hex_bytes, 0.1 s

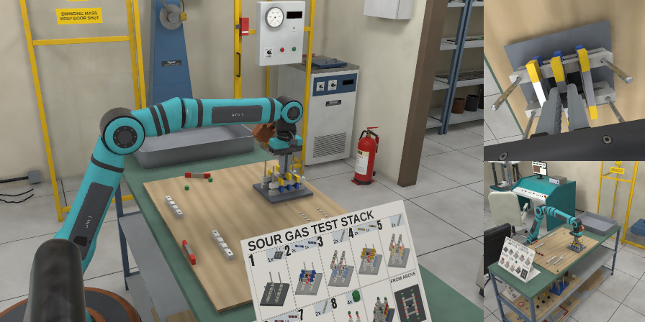R 157 655 1462, 0 100 0, -91 0 -42, 9. Base. Camera 758, 0 39 92, 100 -1 0

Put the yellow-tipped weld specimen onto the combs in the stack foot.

800800800800800800FF0800800800
